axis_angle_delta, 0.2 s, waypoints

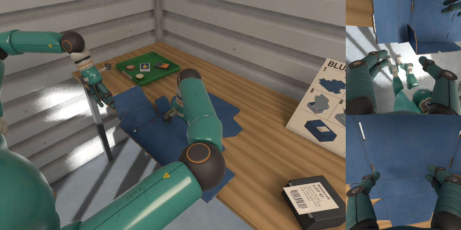R 608 -36 854, -2 14 -99, -1 99 14, 101, tips 0 -61 146, 12 58 147, -12 57 147. L 461 199 929, 12 -36 -92, -1 -93 37, 67, tips 0 43 146, 12 -41 147, -12 -41 147. Base. Camera 198 -435 1424, 52 55 -65, 73 -69 0

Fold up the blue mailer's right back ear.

right position: 1.8 -3.7 0.5; rotation: 1.00 -0.01 -0.06 8.5; gripper: 8.6; thumb: 0.0 0.6 0.0; index: 0.0 -1.1 0.0; middle: 0.0 -1.2 0.0
left position: -0.2 -3.6 0.3; rotation: 0.96 -0.28 0.06 9.0; gripper: 11.0; thumb: 0.0 2.6 0.0; index: 0.0 -2.2 0.0; middle: 0.0 -2.5 0.0
base: 0.0 0.0 0.0
